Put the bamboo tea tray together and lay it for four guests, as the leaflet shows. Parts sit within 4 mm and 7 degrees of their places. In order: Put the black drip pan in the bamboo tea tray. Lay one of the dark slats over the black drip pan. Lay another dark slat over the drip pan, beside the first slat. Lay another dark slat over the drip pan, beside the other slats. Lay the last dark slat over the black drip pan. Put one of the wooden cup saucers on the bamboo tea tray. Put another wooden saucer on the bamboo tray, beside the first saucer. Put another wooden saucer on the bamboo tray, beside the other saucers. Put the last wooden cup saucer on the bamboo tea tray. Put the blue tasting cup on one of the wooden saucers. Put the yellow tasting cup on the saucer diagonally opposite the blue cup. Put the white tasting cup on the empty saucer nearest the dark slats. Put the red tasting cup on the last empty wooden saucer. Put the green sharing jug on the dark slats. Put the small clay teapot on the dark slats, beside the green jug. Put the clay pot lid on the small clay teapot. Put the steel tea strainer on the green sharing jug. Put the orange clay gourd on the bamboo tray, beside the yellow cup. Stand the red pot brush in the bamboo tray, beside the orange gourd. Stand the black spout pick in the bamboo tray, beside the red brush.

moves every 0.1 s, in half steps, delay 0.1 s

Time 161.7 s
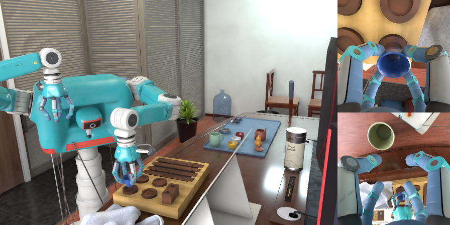C515 R399569508500600500598500521051t500468623i532500623m500532623r468500623e336534476 L465618478499600500549500413040t500527623i526500622m500474623r474500623e499572541

Li482501493m502519492r518501493
Li482501493m502519492r518501493
L500502502i482501493m502519492r518501493
L500506502i482501493m502519492r518501493
L500508502i482501493m502519492r518501493
L500508502i482501493m502519492r518501493
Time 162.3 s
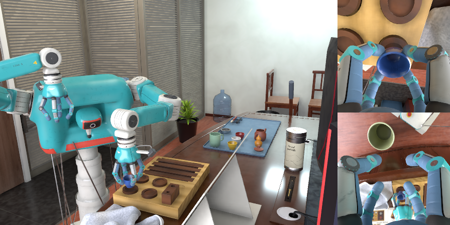C515 R399569508500600500598500521051t500468623i532500623m500532623r468500623e336535476 L465620478499600500549500413040t500527623i526500622m500474623r474500623e499573541

L500508502i482501493m502519492r518501493
L500508502i482501493m502519492r518501493
L498504502i482501493m502519492r518501493
L498500502t500488496i483501494m502517493r516501494
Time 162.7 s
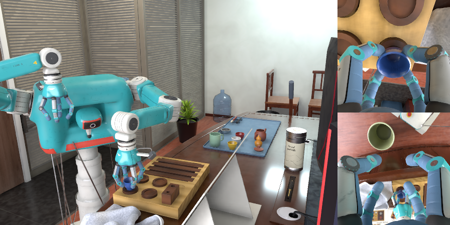C515 R399569507500600500598500521051t500468623i532500623m500532623r468500623e336535476 L465622478499600500549500413040t500527623i526500622m500474623r474500623e499574541

L500498502t500495499i492501498m501508498r507501498
Lt500501500i501500500m500499500r499500500
Lt500502500i502500500m500498500r498500500
Lt500503500i503500500m500497500r497500500
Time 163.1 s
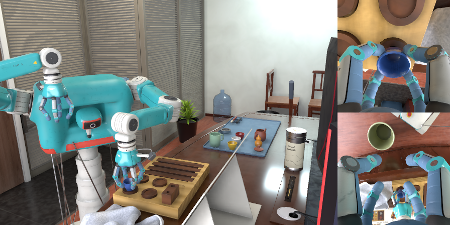C515 R399569508500600500598500521051t500468623i532500623m500532623r468500623e336534476 L465622478499600500549500413044t500529623i528500623m500472623r472500623e499574541

Lt500503500i503500500m500497500r497500500
Lt500507500i507500500m500493500r493500500
Lt500505500r493500500
Lt500504500m500495500
hold
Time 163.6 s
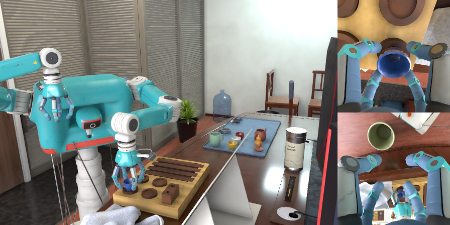C515 R399569508500600500598500521051t500468623i532500623m500532623r468500623e336535476 L465622478499600500549500413056t500535623i534500623m500466623r466500623e499574541

hold
Li501500500
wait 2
L500484502
L501468504
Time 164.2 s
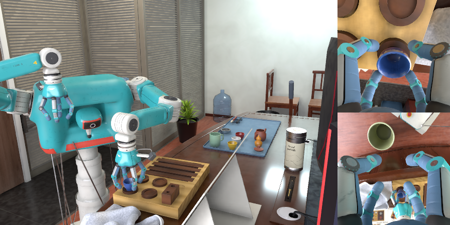C515 R399569507500600500598500521051t500468623i532500623m500532623r468500623e336535476 L465621478499600500549500413058t500536623i536500623m500464623r464500623e499573541

L510454512
L524450525
L546466546500502500500
L566488566
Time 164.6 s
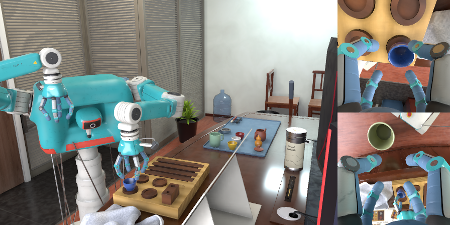C515 R399569507500600500598500521051t500468623i532500623m500532623r468500623e336534476 L471613483500600500549500413058t500536623i536500623m500464623r464500623e507570545

L577498575
L578498577502502500500
L576500577
L576500577
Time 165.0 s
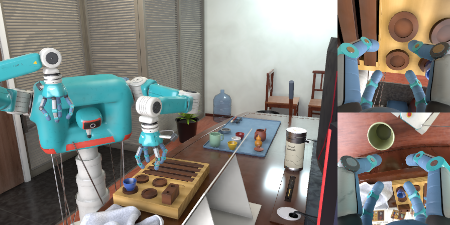C515 R399569507500600500598500521051t500468623i532500623m500532623r468500623e336535476 L488613500500600500548500412058t500536623i536500623m500464623r464500623e524571561

L576502577500502500500
L577504575
L577504575
L576502577502502500500
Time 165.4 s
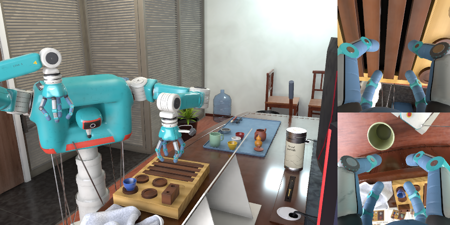C515 R399569508500600500598500521051t500468623i532500623m500532623r468500623e336535476 L505614516500600500547500412058t500536623i536500623m500464623r464500623e536571580

L576502577
L576504577500502500500
L577504575
L577502575500502500500
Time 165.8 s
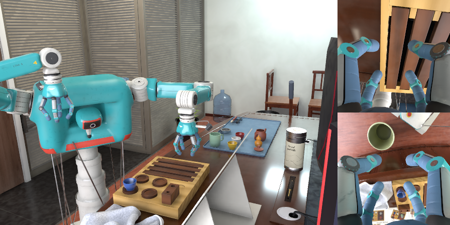C515 R399569508500600500598500521051t500468623i532500623m500532623r468500623e336535476 L522615533500600500545500411058t500536623i536500623m500464623r464500623e542567602

L576502577
L576504577
L576504577500502500500
L577502575
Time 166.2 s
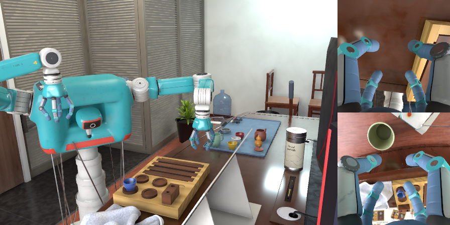C515 R399569508500600500598500521051t500468623i532500623m500532623r468500623e336535476 L539617549500600500544500410058t500536623i536500623m500464623r464500623e541559621

L576502577
L576504577
L576504577500502500500
L576504577
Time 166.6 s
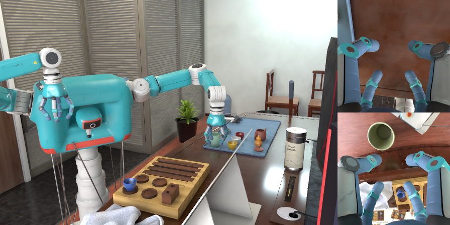C515 R399569508500600500598500521051t500468623i532500623m500532623r468500623e336535476 L556618566500600500543500410058t500536623i536500623m500464623r464500623e537550634

L576504577500502498500
L573504574
L563508564500502500500
L547514550
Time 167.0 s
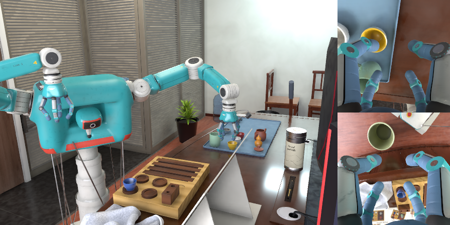C515 R399569508500600500598500521051t500468623i532500623m500532623r468500623e336535476 L571619581500600500542500409058t500536623i536500623m500464623r464500623e534545639

L527516530
L510514510
L500508502
hold
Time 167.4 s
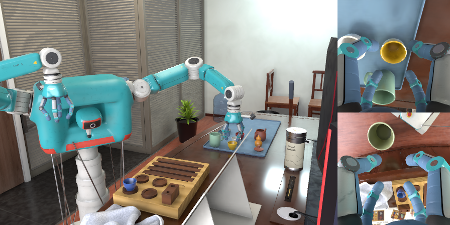C515 R399569508500600500598500521051t500468623i532500623m500532623r468500623e336535476 L575623585500600500542500409058t500536623i536500623m500464623r464500623e534546639

hold
hold
L500508500
L498520502
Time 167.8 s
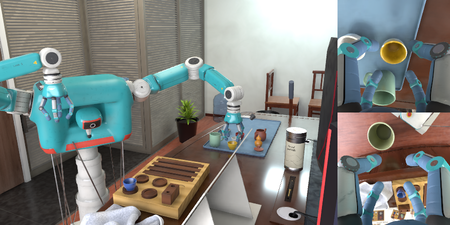C515 R399569508500600500598500521051t500468623i532500623m500532623r468500623e336534476 L575623585501600500542500409058t500536623i536500623m500464623r464500623e534546639

L497528504
L498530502
L498526500
L500516500
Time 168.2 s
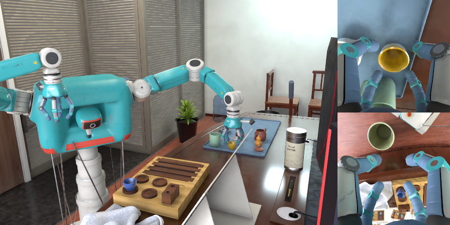C515 R399569508500600500598500521051t500468623i532500623m500532623r468500623e336535476 L575630585500600500542500409058t500536623i536500623m500464623r464500623e535549638

L500506502
hold
hold
Lt500496500i496500500m500504500r504500500
Lt500488500i488500500m500512500r512500500
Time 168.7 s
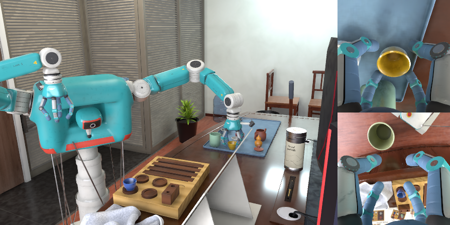C515 R399569508500600500598500521051t500468623i532500623m500532623r468500623e336535476 L575631585500600500542500409057t500535623i536500623m500465623r465500623e535549638

Lt500488500m500512500
Lt500497500i497500500m500503500r503500500
L500498500t500496498i494500498m500508497r506500498
Lt500490496i487500495m500515494r513500495
Lt500486494i481500492m500521491r519500492
